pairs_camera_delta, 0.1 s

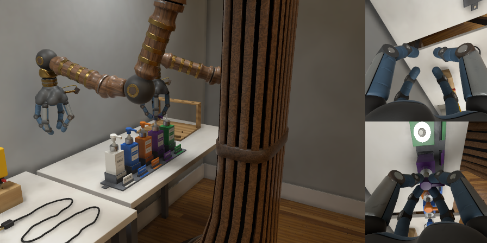R -131 -30 1685, 0 95 30, 17 30 -94, 21, tips 0 -21 179, 20 0 178, -1 21 179, -21 0 178. L -529 27 1452, 0 95 31, 99 3 -10, 50, tips 0 35 178, 34 0 179, 0 -35 179, -35 0 179. Base. Camera 698, 0 -95 -30

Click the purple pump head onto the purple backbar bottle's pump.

R: position x=+0 y=+7 z=+2 grip=-15 thumb thumb_x=+0 thumb_y=+15 thumb_z=-8 index index_x=-20 index_y=+1 index_z=-11 middle middle_x=-1 middle_y=-23 middle_z=-14 ring ring_x=+20 ring_y=+0 ring_z=-11 | L: position x=+0 y=+0 z=+0 rotation rx=-0.1 ry=+0.0 rz=+0.0 grip=+1 index index_x=+0 index_y=+0 index_z=+0 middle middle_x=+0 middle_y=+0 middle_z=+0 ring ring_x=+0 ring_y=+0 ring_z=+0 | base forward=+0 left=+0 turn_left=+0.0
